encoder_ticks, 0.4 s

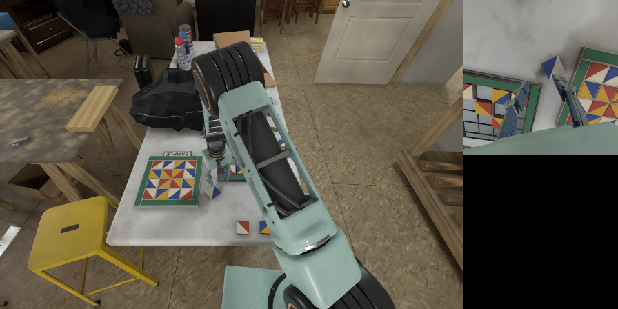R joints -35 54 -9 99 15 29 -16, 473 240 59, 0 0 -100, -54 84 0, 61. Torso joints 408. Base. Camera -4 142 799, 64 6 -77, 9 -100 0
1647,2658,1946,3169,2217,2378,1871,61,408,0,0,2048

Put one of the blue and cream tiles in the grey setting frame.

1622,2650,1982,3223,2172,2325,1804,61,408,0,0,2048
